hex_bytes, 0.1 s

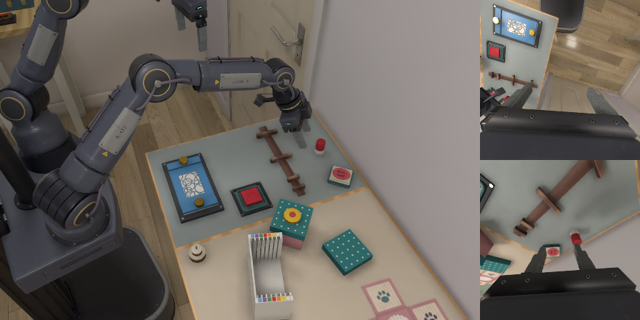R 183 834 814, 40 92 -6, 27 -5 96, 55. L -131 616 982, 0 100 0, -54 0 84, 110. Base. Camera 1794, 0 76 66, 100 0 0

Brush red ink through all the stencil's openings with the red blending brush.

77788F85F7CF7C77327FF800800800800800800000800800800
